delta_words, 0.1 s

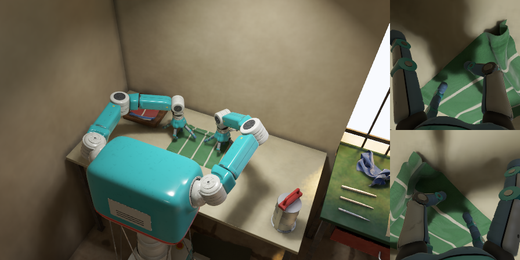R 141 1434 1300, 1 100 -1, -40 -1 -92, 46, tips 0 -30 123, 96 0 108, 0 30 123, -93 0 112. L -87 1434 1399, 0 100 -1, 40 1 91, 47, tips 0 30 123, 95 0 110, 0 -30 123, -96 0 108. Base. Camera 1460, 0 71 71, 100 0 0

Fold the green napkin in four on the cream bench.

R down 8 tipaway 0 close 1t500499500i499500501m500500500r497500497 L down 8t500500500i502500498m500500500r500500500 B500500500
